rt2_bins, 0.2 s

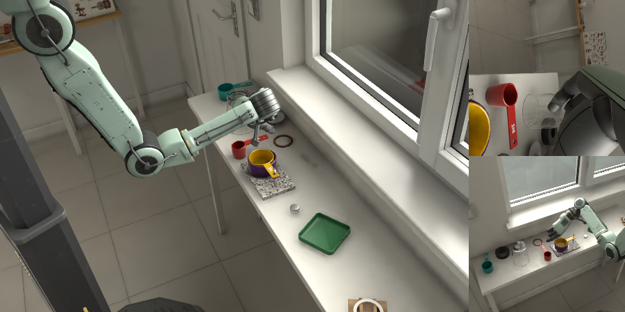R 591 -20 146, 59 15 -80, -23 97 1, 59, tips 19 3 149, 19 109 150, 8 52 89, -13 48 80. Base. Camera -228 -990 1064, 46 62 -63, 74 -66 -11

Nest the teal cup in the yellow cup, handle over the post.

0 152 161 142 127 128 118 125 128 128 128 128 128 128 128 128 128 128 128 128 128 128 128
